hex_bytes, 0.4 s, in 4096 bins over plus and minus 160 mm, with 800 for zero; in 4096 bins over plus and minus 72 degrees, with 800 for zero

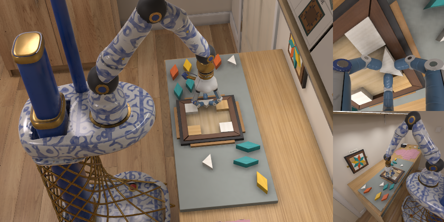R 65 1382 1400, 0 100 0, 84 0 55, 24, tips 0 -22 132, 18 10 133, -16 9 133. Base. Camera 2230, -5 71 70, 100 7 0

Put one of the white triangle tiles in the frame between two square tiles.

818811872800800800EF7800800800800800800800800800800800800
